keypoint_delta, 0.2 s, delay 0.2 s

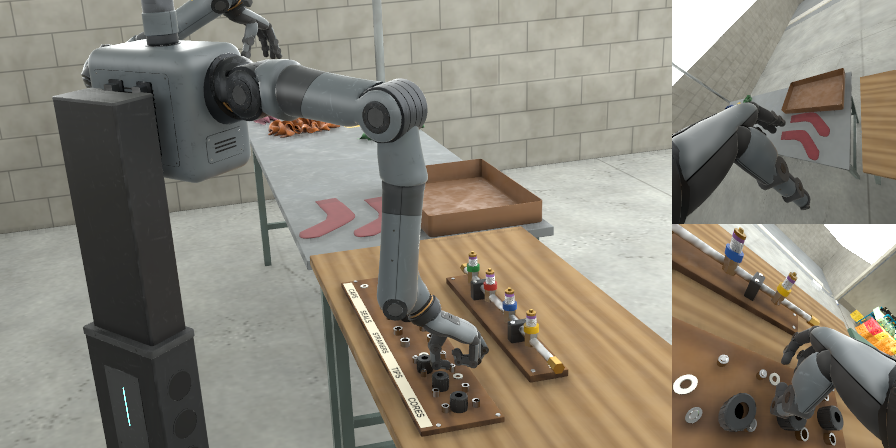R 180 821 1428, 1 100 -1, 100 -1 -5, 16, tips 17 23 107, 26 68 108, 6 44 74, -13 40 66. L -217 310 2186, 0 100 0, -61 0 -79, 96, tips 17 13 122, 29 -106 123, 6 -107 125, -18 -107 121. Base. Camera 841, -2 34 94, 100 7 0

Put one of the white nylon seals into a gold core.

R500514500503500501494501502t500504500i500496500m500500501r500500501 L500500500 B500500500
